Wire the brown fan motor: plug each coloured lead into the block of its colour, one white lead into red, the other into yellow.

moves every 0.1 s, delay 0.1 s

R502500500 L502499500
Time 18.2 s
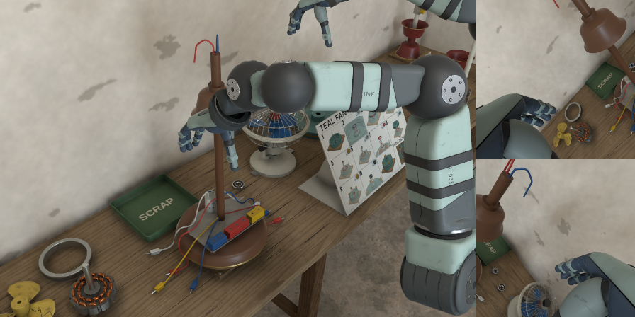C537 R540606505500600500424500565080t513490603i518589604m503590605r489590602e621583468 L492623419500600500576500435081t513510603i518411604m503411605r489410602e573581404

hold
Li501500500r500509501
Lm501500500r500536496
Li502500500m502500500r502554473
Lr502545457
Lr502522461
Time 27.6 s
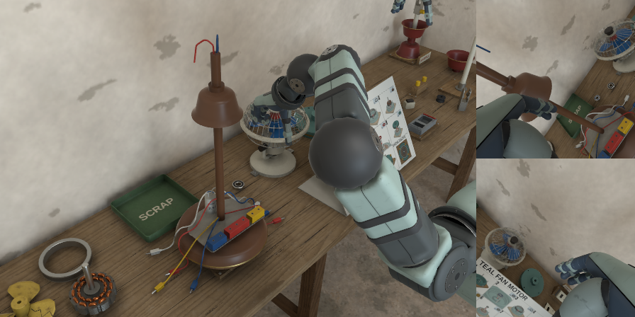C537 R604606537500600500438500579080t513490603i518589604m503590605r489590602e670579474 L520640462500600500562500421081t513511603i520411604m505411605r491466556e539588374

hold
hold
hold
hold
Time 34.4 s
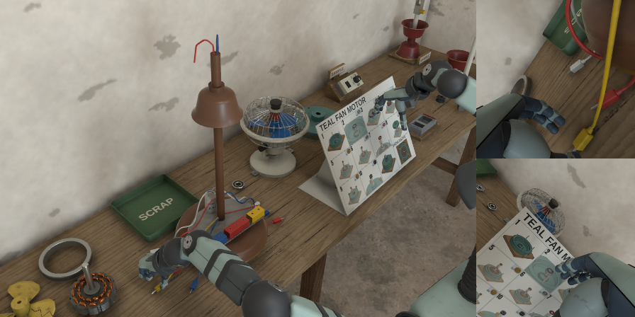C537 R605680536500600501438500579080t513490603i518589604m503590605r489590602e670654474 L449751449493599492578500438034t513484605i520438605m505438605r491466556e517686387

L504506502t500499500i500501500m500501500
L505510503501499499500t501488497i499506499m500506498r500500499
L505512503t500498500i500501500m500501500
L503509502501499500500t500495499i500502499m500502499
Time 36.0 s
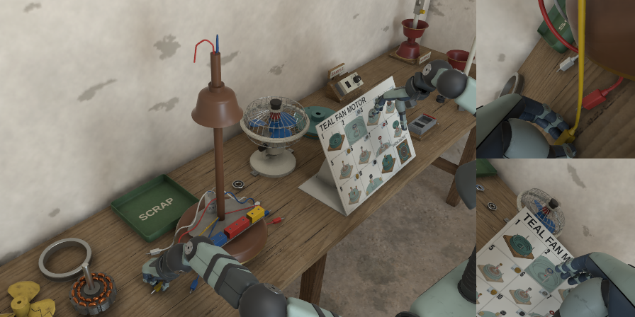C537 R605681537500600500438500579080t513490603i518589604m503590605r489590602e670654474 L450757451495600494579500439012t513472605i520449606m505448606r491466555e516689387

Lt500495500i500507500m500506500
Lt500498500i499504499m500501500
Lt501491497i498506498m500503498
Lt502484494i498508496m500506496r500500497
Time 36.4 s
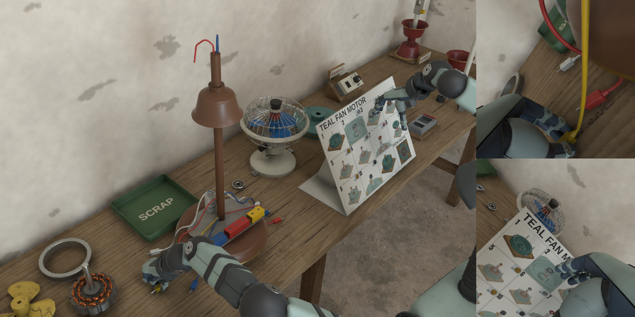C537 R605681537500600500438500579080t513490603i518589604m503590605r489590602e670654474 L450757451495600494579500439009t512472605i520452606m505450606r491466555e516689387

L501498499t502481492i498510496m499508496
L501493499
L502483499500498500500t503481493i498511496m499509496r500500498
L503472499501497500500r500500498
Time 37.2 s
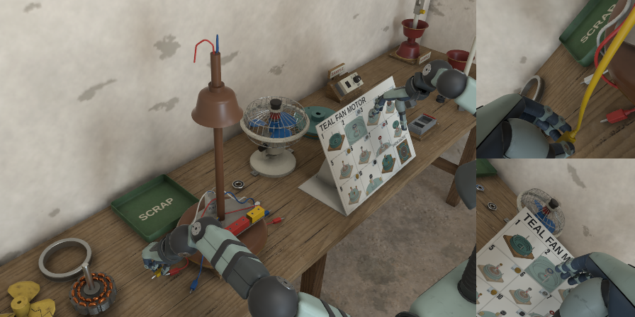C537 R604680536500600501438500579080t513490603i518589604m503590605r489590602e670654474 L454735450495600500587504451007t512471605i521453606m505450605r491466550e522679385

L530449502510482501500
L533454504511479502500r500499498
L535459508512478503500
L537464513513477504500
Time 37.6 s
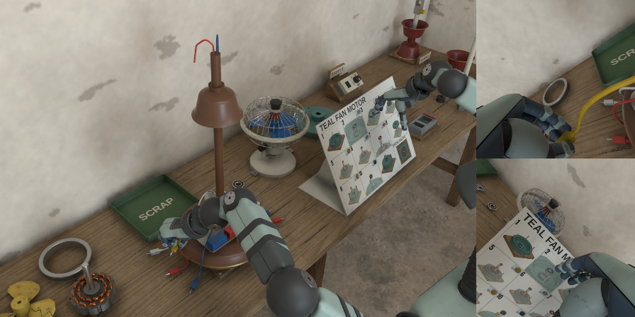C537 R605680536500600501438500579080t513490603i518589604m503590605r489590602e670654474 L468714453489598514597514481007t512471605i521453606m505450605r491464548e530669383

L536469518514477505500
L534474522516478507500e532479526
L531481523517479508500e538479529
L527490522517482508500e536484530
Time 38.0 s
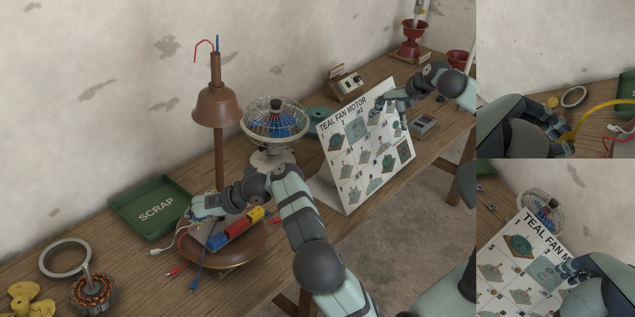C537 R605681537500600500438500579080t513490603i518589604m503590605r489590602e670654474 L481702463470591530595525519007t512471605i521453606m505450605r491464547e544660393

L522500521517485508500e531491528
L517509517518488508500e520498524
L514516514519491508500e509502519
L514519512520495507500e507502516
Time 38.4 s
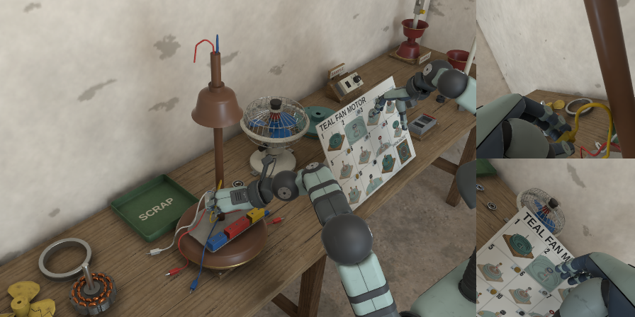C537 R605681537500600500438500579080t513490603i518589604m503590605r489590602e670654474 L489705473452575545586529543007t512471605i521453606m505450605r491464547e553658404

L515519511521499507500e509501514
L519516511523502506500e507502512
L522512513524505505500
L523510514524509503500t504481493i496511496m500508497
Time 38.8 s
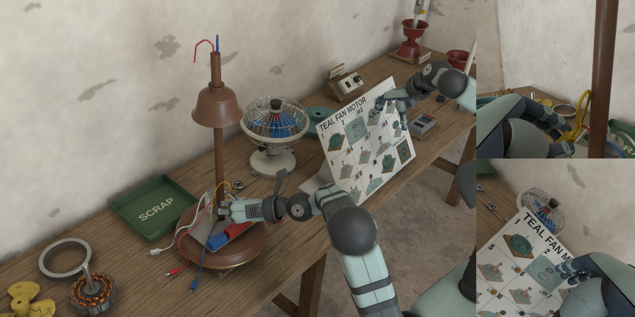C537 R605681537500600500438500579080t513490603i518589604m503590605r489590602e670654474 L497712479447551568584522549007t512471605i521453606m505451605r491464547e556659409

L523509513524511502500
L522509509524512500500
L519510506522513498500
L514509503518511497500
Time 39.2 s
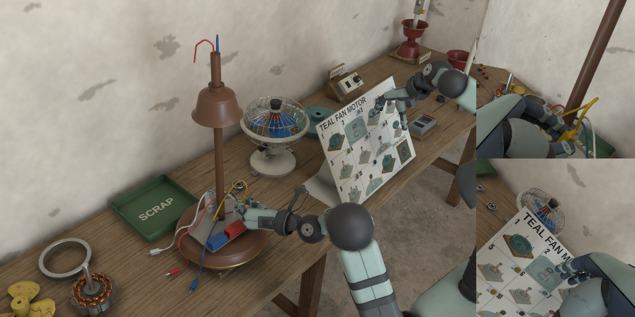C537 R605681537500600500438500579080t513490603i518589604m503590605r489590602e670654474 L507715485461522590592508538007t513471605i519452606m506451605r491464547e555661413

L510507500514509498500e502505509
L507505499509506499500e507502509
L505503499505504499500e506501506
hold
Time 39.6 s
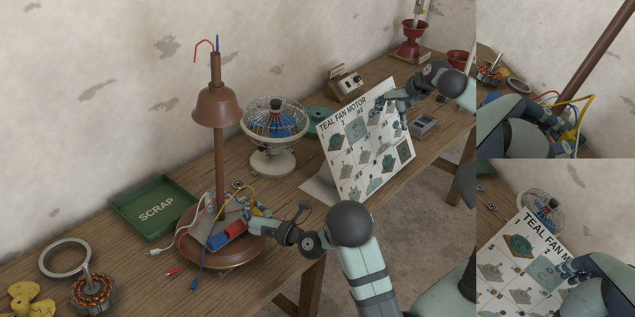C537 R605681537500600500438500579080t513490603i518589604m503590605r489590602e670654474 L510717486471508595596501529007t513471605i519452606m506451605r491464547e557662417

hold
hold
hold
L500499499
L499499499
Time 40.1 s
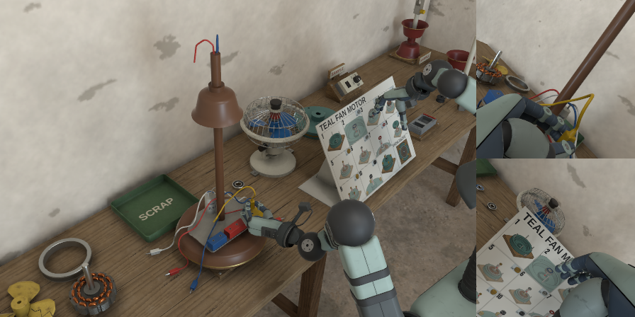C537 R605681537500600500438500579080t513490603i518589604m503590605r489590602e670654474 L510717486472508596596500529007t513471605i519452606m506451605r491464547e557662417

hold
hold
hold
L501501499501500499500
L502502499501500497500
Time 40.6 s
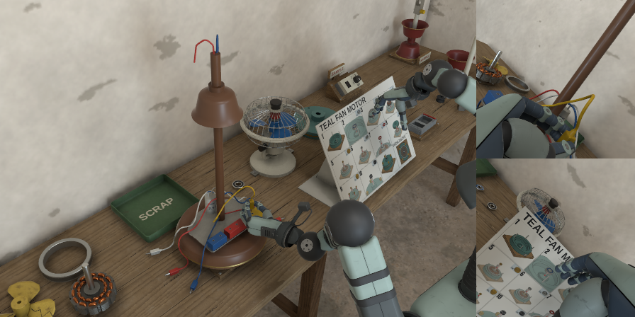C537 R605681537500600500438500579080t513490603i518589604m503590605r489590602e670654474 L510717486471508596596500529007t513471605i519452606m506451605r491464547e557662416

L503503499
L502503499500500498500
L501503499
L500503499
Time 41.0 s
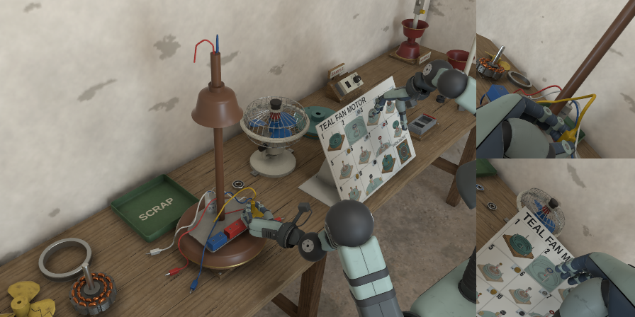C537 R605681537500600500438500579080t513490603i518589604m503590605r489590602e670654474 L511719486472509596596496529007t513471605i519452606m506451605r491464547e556662416

L500504500
L499504500
Lt502481493
hold
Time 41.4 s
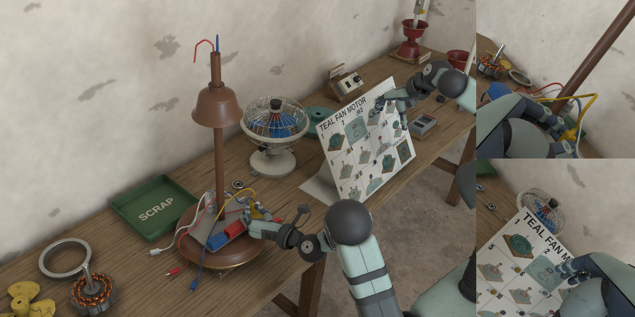C537 R605681537500600500438500579080t513490603i518589604m503590605r489590602e670654474 L510720486472508596596497529007t514471605i519452606m506451605r491464547e556663418

hold
L501503499
L502505499
L502507499t500482493i499512495
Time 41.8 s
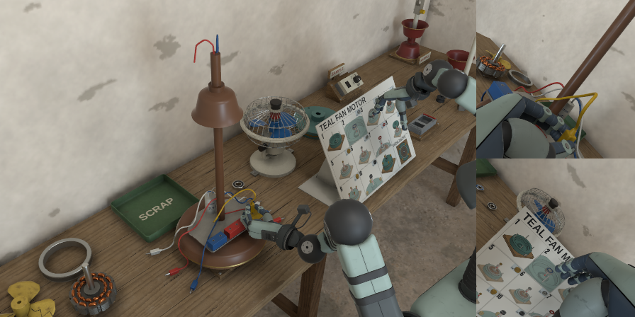C537 R605681537500600500438500579080t513490603i518589604m503590605r489590602e670654474 L511721486472508596596497529007t513471605i519452606m506451606r491464547e556664419

L502507499e508504511
Le510502508
hold
Li496510496
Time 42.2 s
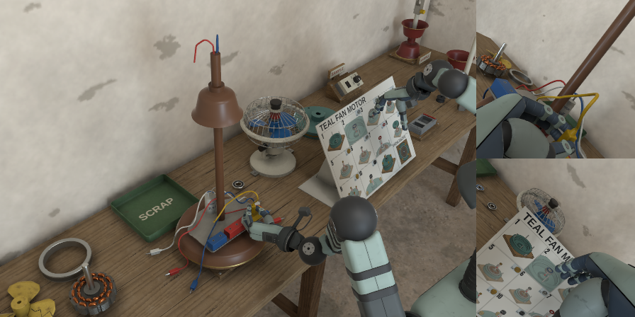C537 R605681537500600500438500579080t513490603i518589604m503590605r489590602e670654474 L511722486472508596596497529007t514471605i522452606m506450606r491464547e559664421

hold
Lt500486495i497508497m499507497
L500503499t500495499i500503499m500502499
L500501499t500501500i501500500m500499500
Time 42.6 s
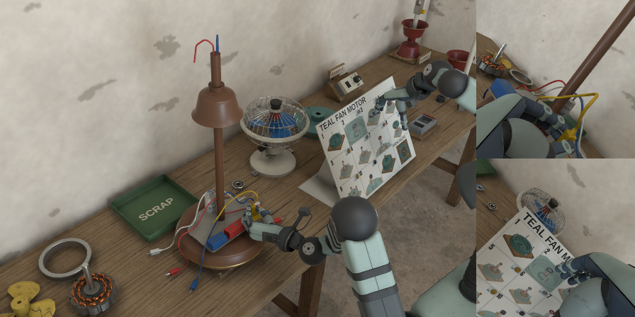C537 R605681537500600500438500579080t513490603i518589604m503590605r489590602e670654474 L511722486472508596596497529008t514471605i521451606m506450606r491464547e559664421

L500500499i501500500
L500497499t500501500i500499500m500499500
L500489501496499501500m500499500
L500481503492500502500t500503500i500497500m500497500
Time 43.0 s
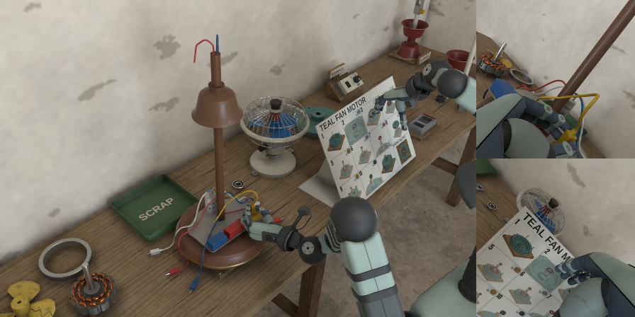C537 R605681537500600500438500579080t513490603i518589604m503590605r489590602e670654474 L511720486471511595596498529011t514473605i522450606m506449606r491464547e559662418

L500485501494500501500t500504499i500495499r500501502
L500495499498500500500t499503499i499496499m499498499r500501504
Lt499501499r500501504
Lt499499500i498500500r500501505
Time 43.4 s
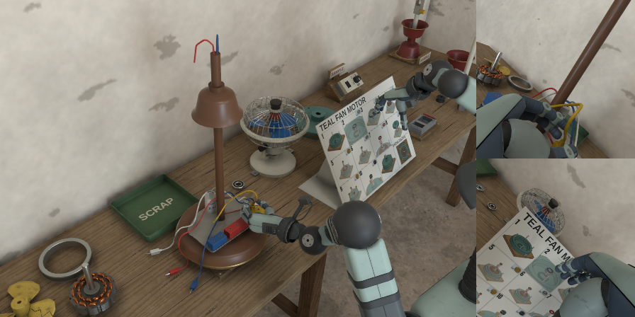C537 R605681537500600500438500579080t513490603i518589604m503590605r489590602e670654474 L511717487471516594596500529017t513476604i521446605m506446605r491465550e559660413

Lr500501504
Lr500501504
hold
L501500498
hold
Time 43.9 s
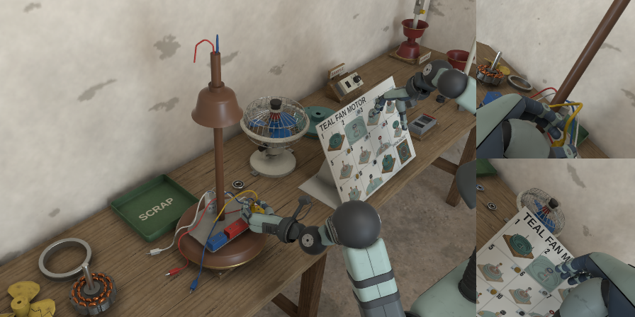C537 R605681537500600500438500579080t513490603i518589604m503590605r489590602e670654474 L511717487471516594596500529016t513475604i520446605m505446605r491467555e559660413

hold
hold
Lt500497500i500504500m500503500
Lt500496500i500505500m500504500
Lt500496500i500506500m500504500
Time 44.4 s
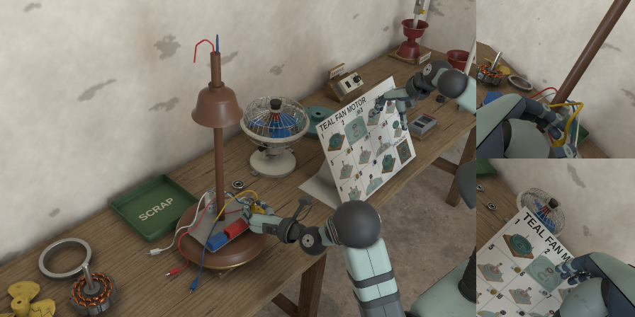C537 R605681537500600500438500579080t513490603i518589604m503590605r489590602e670654474 L511717487471516594596500529012t513473604i520449606m505448605r491467556e559660413

Lt500496500i500506500m500505500
Lt500496500i500506500m500505500
Lt500496500i500506500m500499500
Lt500497499i500503499m500502499
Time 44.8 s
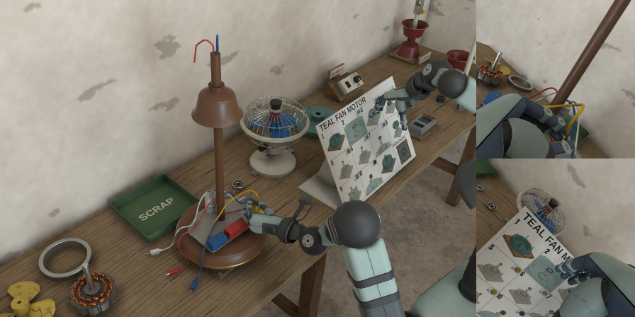C537 R605681537500600500438500579080t513490603i518589604m503590605r489590602e670654474 L511717487471516594596500529004t513470605i520456606m505451606r491467556e559660413

Lt501490497i499505498m499507498r500499498
Lt501484494i498508496m499510496r500500497
Lt501483493m499511495
Lr500500498
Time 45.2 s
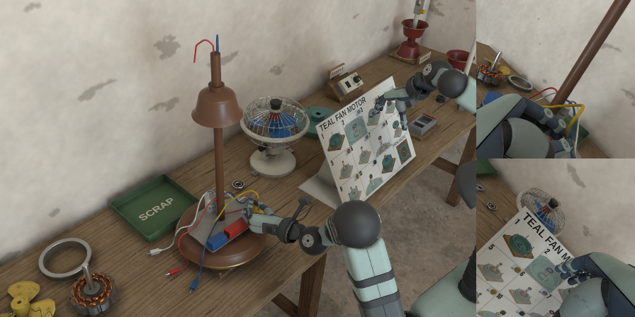C537 R605681537500600500438500579080t513490603i518589604m503590605r489590602e670654474 L511717487471516594596500529000t513468604i520458605m505451606r491466553e559660413

Lr500500498
L501501500r500500498
L501502500r500500498
L500505500r500500498
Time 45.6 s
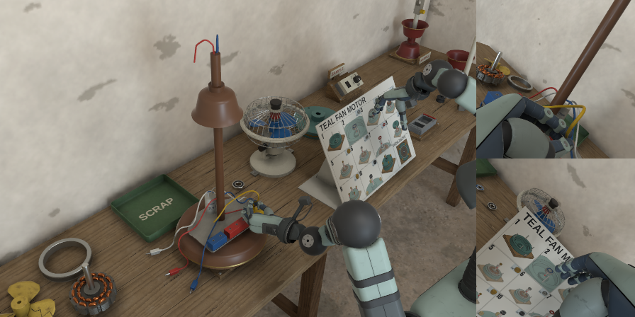C537 R605681537500600500438500579080t513490603i518589604m503590605r489590602e670654474 L511717487471516594596500529000t514467604i520458605m505451606r491466551e559660414

L500508500
L501511500r500499498
L501514501
L500515501
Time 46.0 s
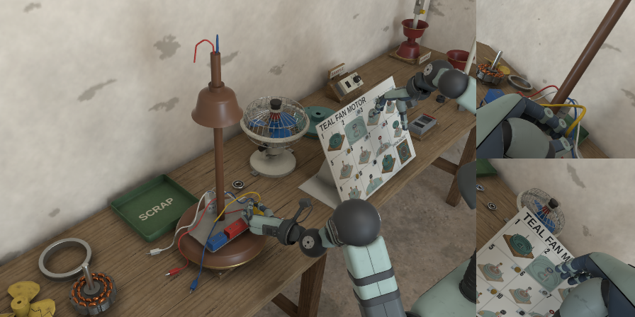C537 R605681536500600501438500579080t513490603i518589604m503590605r489590602e670654474 L511719487471515595596501529000t515466604i520458605m505450606r491465549e559661417

L500515501
L500516501r500499499
hold
hold
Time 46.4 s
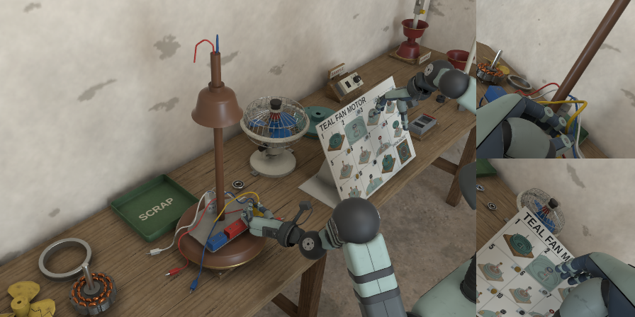C537 R605680536500600501438499579080t513490603i518589604m503590605r489590602e669654474 L511720487471513595596502529000t518465603i522455606m505450606r491464548e559663419

hold
hold
L501501499t496488495m500511495
L502489498t494490496i497509497m500509496
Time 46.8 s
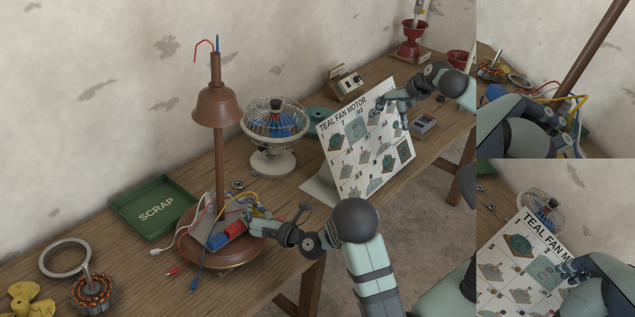C537 R605681537500600500438500579080t513490603i518589604m503590605r489590602e669654474 L511721487471515594596501529000t520465603i521455606m505450606r491464547e559662418

L502488498t494492497i497508497
Lt496494498i498505498m499507497r500499499
L502494497t498498499i499501499m499505498r500499500
Lt500497499r500500501
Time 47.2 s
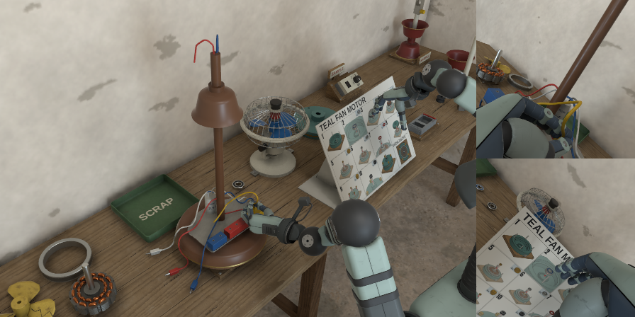C537 R605681537500600500438500579080t513490603i518589604m503590605r489590602e670654474 L511718487471516594596500529000t512467603i520458605m505450606r491464547e559660415

Lt501496499i499502500m500506498
Lt501493498i499503499m500507497
L501497498t502488496i499506498m500510496
L501496498t502485494i498507497m499511495
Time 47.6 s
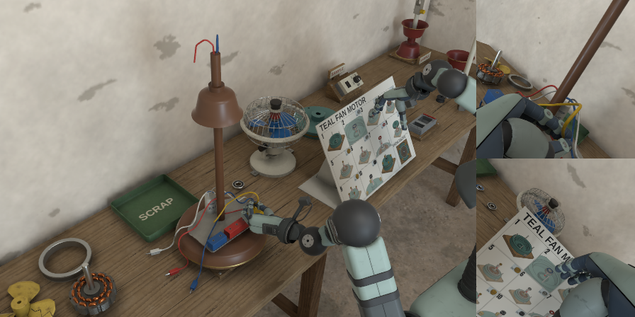C537 R605681537500600500438500579080t513490603i518589604m503590605r489590602e670654474 L511718487471516594596500529000t512466604i519459605m506450606r491464548e559660414

L501495498r500500499
Lm499511495
L501498498
hold
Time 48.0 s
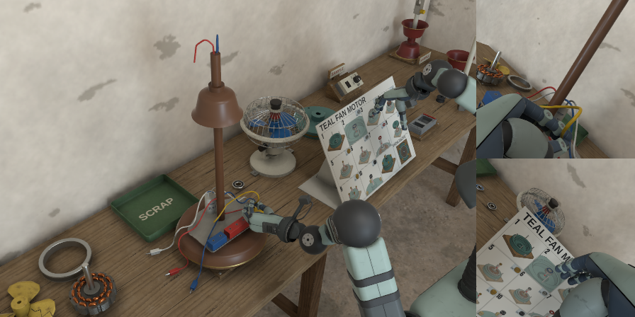C537 R605681537500600500438500579080t513490603i518589604m503590605r489590602e670654474 L511717488471516594596500529000t510464603i518461604m505453605r491464547e559660414

hold
L501507498
L500514498
L500517498
L500519499
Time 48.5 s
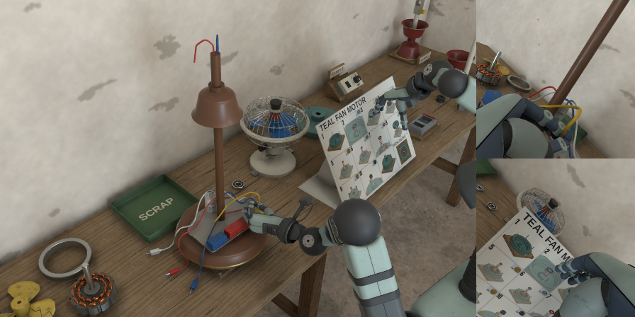C537 R605680536500600501438499579080t513490603i518589604m503590605r489590602e670654474 L511718488471513595596501529000t511464603i518461604m506452606r491464547e559661417

L499519499
hold
Lt503488495
hold
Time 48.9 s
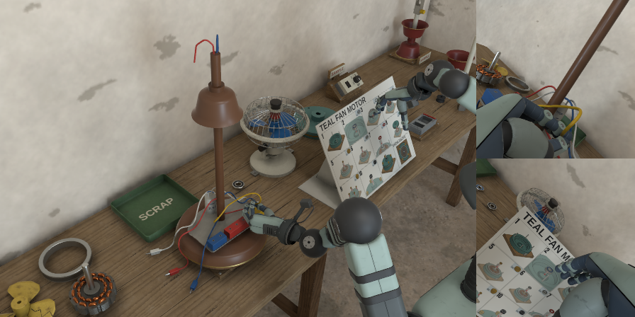C537 R605681536500600501438499579080t513490603i518589604m503590605r489590602e669654474 L511718488471512595596502529000t512464603i518461604m507451606r491464547e559662418

L499516498
L500509498t502495498i500498500m498505497r500501501
L501501497t501509501i502488501m499496499r500502505
L502499493t501519501i502480501m498488499r500501506
L504499488498500499500t501521502m498487500r500500506
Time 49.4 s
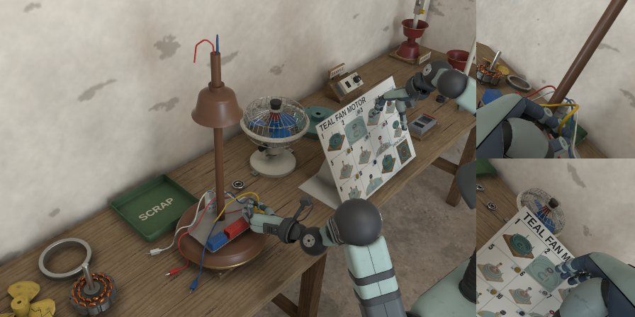C537 R605681537500600500438500579080t513490603i518589604m503590605r489590602e669654474 L511718487471516594596500529009t512470604i520451605m507446605r491466551e560660415

L509497485497501501500t500514501i500485500m498489499r500500504
L514497485494503502500i499493500m499496500
L520500489489505504500
L524503496485506505500
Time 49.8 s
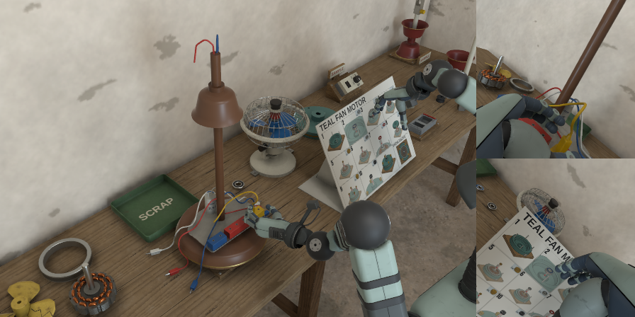C537 R605680537500600500438500579080t513490603i518589604m503590605r489590602e670654474 L518718482475524594597506525034t513484605i520437605m505437605r491466555e563656409

L528505507481508506500m501501500e503495490
L529506517479510506500e493499494
L524505523478511506500e485503497
L518504526479511506500e486504501
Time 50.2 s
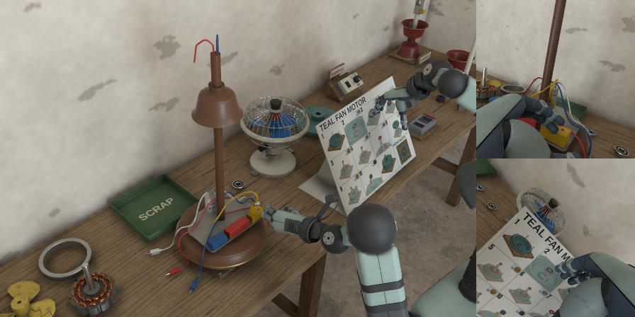C537 R605681537500600500438500579080t513490603i518589604m503590605r489590602e670654474 L529721489484551584598519507034t512484605i519437605m506438605r491466555e562656406

L512504526480511505500e490505503
L507503526480512505500
L502503525480513505500
L498505524479514505500
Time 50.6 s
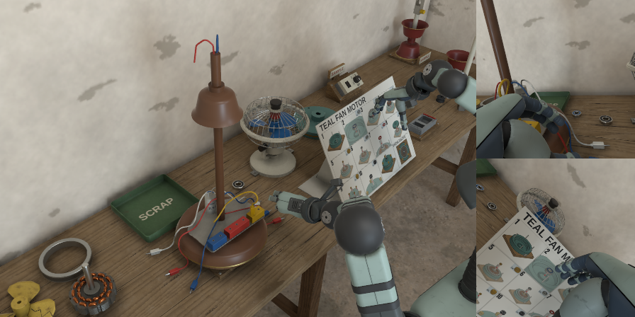C537 R605681537500600500438500579080t513490603i518589604m503590605r489590602e670654474 L533724500494574567596524482034t512484605i519437605m506438605r491466555e558658408

L495508522480516504500
L494511519480517504500
L493514516481518504500
L494518515482520504500
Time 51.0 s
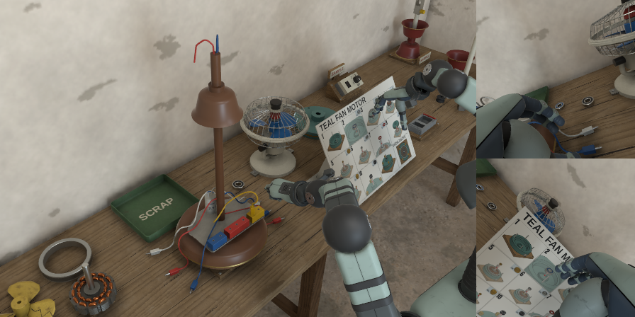C537 R605681537500600500438500579080t513490603i518589604m503590605r489590602e670654474 L530729509503591541586518452034t512484605i519437605m506438605r491466555e553662413

L495522512483522505500e494512517
L496525509484522505500e496513518
L498527506486521505500
L499530504488520505500
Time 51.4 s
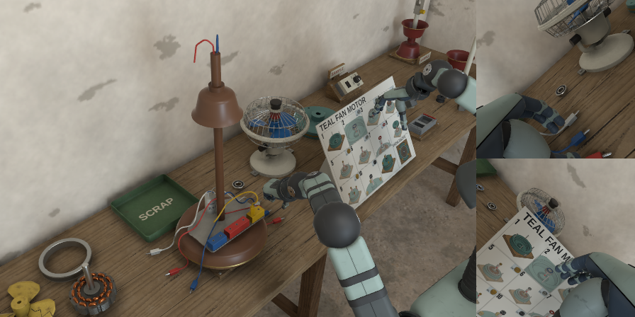C537 R605681537500600500438500579080t513490603i518589604m503590605r489590602e670654474 L528741512507599515564507424034t512484605i519437605m506438605r491466555e551667420

L499528502491517504500
L500523501494513503500
L500516500496508502500
L500511499498504501500
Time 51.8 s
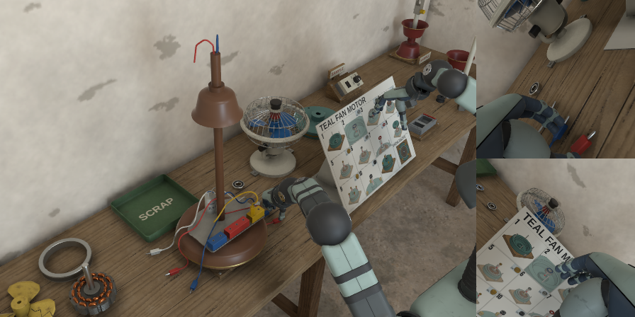C537 R605681537500600500438500579080t513490603i518589604m503590605r489590602e670654474 L528752513504600502547500412034t512484605i519437605m506438605r491466555e549672425

L500505499
hold
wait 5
L500499500
hold
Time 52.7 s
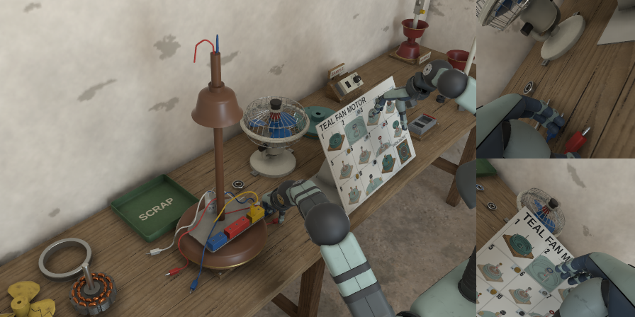C537 R605681537500600500438500579080t513490603i518589604m503590605r489590602e670654474 L528753513504600502546500411034t512484605i519437605m506438605r491466555e548673426

hold
hold
L500502498t500496500i500503500m500503500
L500505497i500504500m500504500
L500508498500501500500t500496500
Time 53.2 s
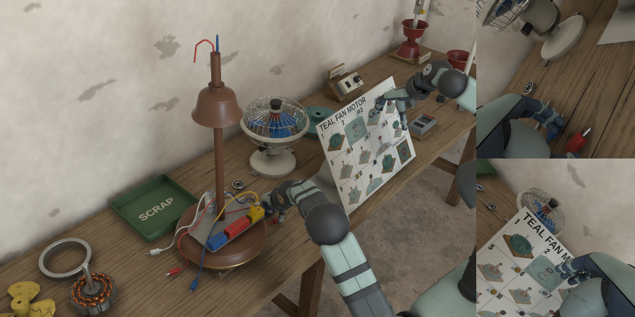C537 R605681537500600500438500579080t513490603i518589604m503590605r489590602e670654474 L528754513504600502546500411031t513483605i519438605m506439605r491466555e548673426

L500509498t500495499
L500507498t500499500
L500504499t500497500i500501500m500501500
L500502499t501492498i500504499m499504499r500500499
